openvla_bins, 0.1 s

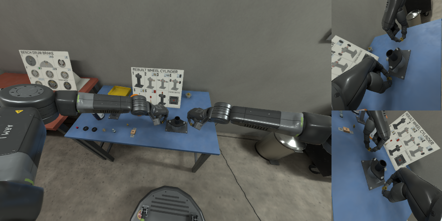R 151 77 635, 2 64 77, -57 -63 54, 0, tips 15 38 124, 16 60 125, 7 45 62, -10 43 56, -22 42 51. L -20 62 651, 2 64 77, -78 49 -39, 1, tips 15 -35 124, 16 -57 125, 7 -45 62, -10 -43 56, -22 -42 51. Base. Head 7 40. Camera 612, -2 -64 -77

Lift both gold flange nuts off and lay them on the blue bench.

132 135 133 128 127 127 0 128 128 128 128 128 128 128 128 128 128 128 128 128 128 128 124 134 134 128 125 125 0 128 128 128 128 128 128 128 128 128 128 128 128 128 128 128 128 128 128 128 128
